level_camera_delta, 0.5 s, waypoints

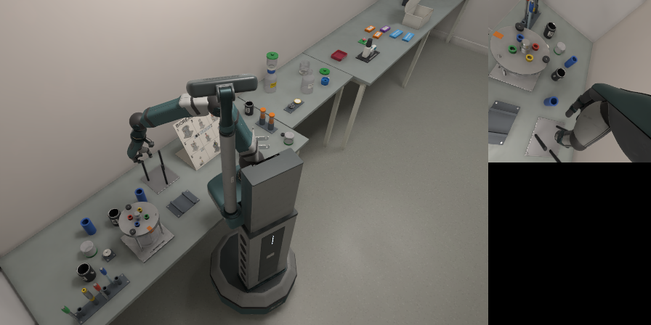R -450 1170 1026, 32 91 27, -86 40 -33, 18, tips 15 24 124, 16 70 125, 6 43 74. Base. Camera 1502, 0 76 65, 100 0 0

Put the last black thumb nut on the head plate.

R558503686499559509501t500500500i500500500m500500500
